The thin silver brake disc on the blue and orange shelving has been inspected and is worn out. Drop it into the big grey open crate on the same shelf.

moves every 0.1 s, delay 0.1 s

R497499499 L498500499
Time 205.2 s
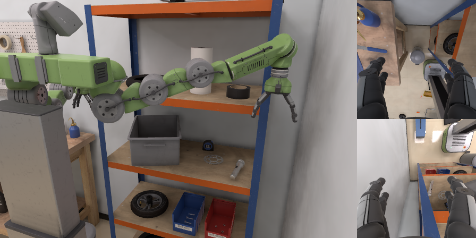C520 R591575474500600500406500534126t518426647i518574647m482574647r482426647e517533469 L343619648500600500594500466126t518574647i518426647m482426647r482574647e343574572

hold
L499499499
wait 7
R498501500
R500506501501501499500
R504514503501503499500
R507523506502504498500
R508529509503505498500
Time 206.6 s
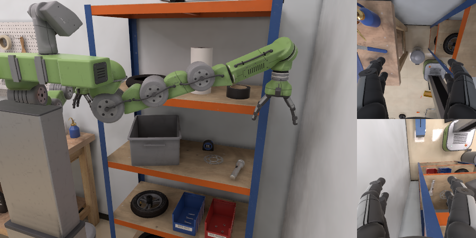C520 R593579475501600501407501536126t518426647i518574647m482574647r482426647e518536469 L343619648500600500594500466126t518574647i518426647m482426647r482574647e343574572

R506532509503506498500
R503531507503505498500
R500525506503504499500
R498515503502503499500
R497506501
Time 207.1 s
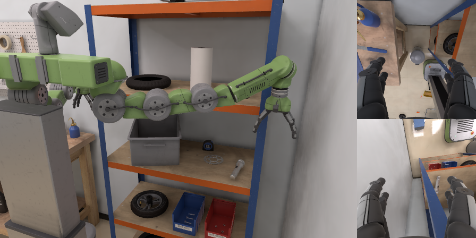C520 R596594480503600506410501544126t518426647i518574647m482574647r482426647e521556470 L343619648500600500594500466126t518574647i518426647m482426647r482574647e343574572

hold
Re498492501 Le501498501
hold
R497500499t500502500i500499500m500499500r500501500
R497508500501501500500t500507500i500493500m500493500r500507500
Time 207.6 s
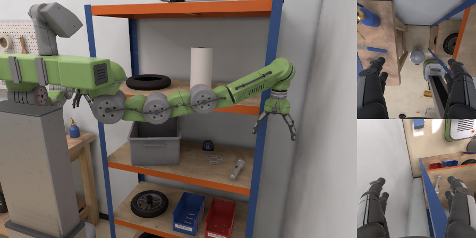C520 R596595480504600506410501544126t518426647i518574647m482574647r482426647e521557471 L343619648500600500594500466126t518574647i518426647m482426647r482574647e343573572

R496521502501503501500t500512500i500488500m500488500r500512500
R494536505502506501500t500511500i500489500m500489500r500511500
R492547507503507501500t500508499i500490499m500490499r500510499
R488553508503508502500t500506500i500489500m500489500r500511500
R486552508503509501500t500505500i500489500m500489500r500511500
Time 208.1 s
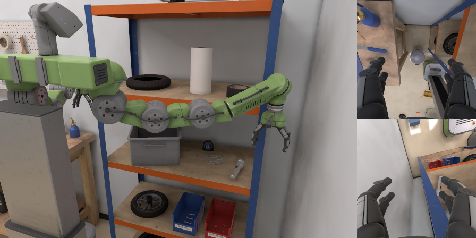C520 R594612483503600509415498552101t518441647i518558647m482558647r482442647e520571471 L343619648500600500594500466126t518574647i518426647m482426647r482574647e343573572

R482551510502509501500t500506500i500488500m500488500r500512500
R479550512502509501500t500507500i500489496m500489496r500511496
R477548515502509500500t500508500i500489492m500489492r500512492
R475547517502509500500t500508500i500494495m500494495r500506495
R473543520502509500500t500509496i500495493m500495493r500505493
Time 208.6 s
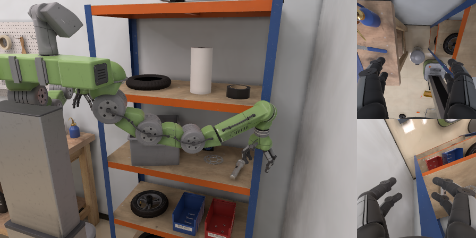C520 R584641491504599512425495566070t518453647i518539641m482539641r482462641e509603473 L343619648500600500594500466126t518574647i518426647m482426647r482574647e343573572

R471541523501509500500t500509492
R470539527501509500500t500508492i500499498m500499498r500501498
R470536529501509500500t500507500i500492498m500492498r500508498
R470532532501508500500t500498501i500500499m500500499r500500499
R469528536500508500500t500500496
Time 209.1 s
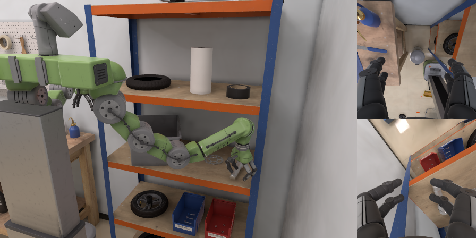C520 R571659503506599513436494577053t518464641i518533636m482533636r482467636e497619478 L343619648500600500594500466126t518574647i518426647m482426647r482574647e343573572

R471523541500508499500t500505497i500494498m500494498r500505498
R473517544500508498500t500500498i500502500m500502500r500498500
R475511547500508498500t500499498
R478505550500507498500t500498498
R481501552500507497500
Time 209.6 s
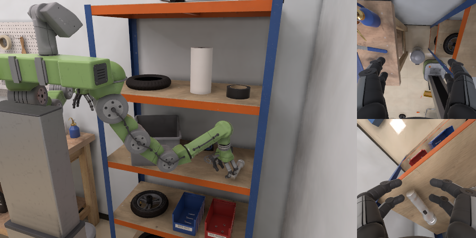C520 R556669529511599511448496586055t518464636i518535636m482535636r482465636e483628488 L343619648500600500594500466126t518574647i518426647m482426647r482574647e343573572

R483499553501507497500
R486500553501506497500
R489500554501506496500
R490500554501506495500
R490500553501505495500
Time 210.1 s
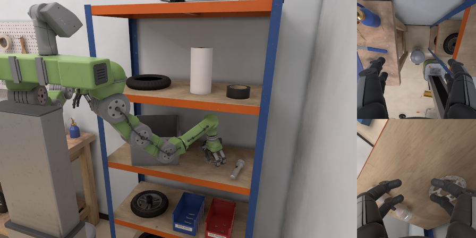C520 R550670557518598509459499591056t518464636i518536636m482536636r482464636e481623502 L342619648500600500594500466126t518574647i518426647m482426647r482574647e343573572

R491499546501505495500
R492499537502504496500
R494499527502503497500
R495499518501502497500
R497499510
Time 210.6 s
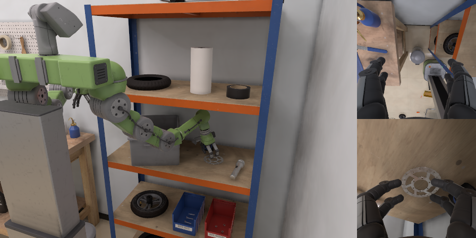C520 R547670575524597509465500594056t518464636i518536636m482536636r482464636e480618511 L342619648500600500594500466126t518574647i518426647m482426647r482574647e343573572

hold
hold
hold
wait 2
R499498497
hold
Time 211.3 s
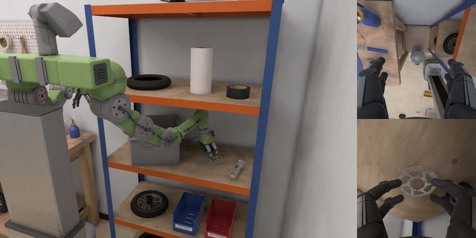C520 R546670577526596509465501594056t518464636i518536636m482536636r482464636e479617513 L342619648500600500594500466126t518574647i518426647m482426647r482574647e343573572

hold
hold
R504502501501501499500
R508505503502502497500
R513510504502502496500
R514512504502502496500
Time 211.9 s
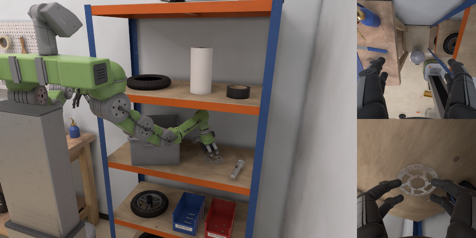C520 R548671578527596510466500594056t518464636i518536636m482536636r482464636e480616513 L342619648500600500594500466126t518574647i518426647m482426647r482574647e343573572

R510512503502501497500
R505510501501501498500
R501509499
R499507499
R498506498
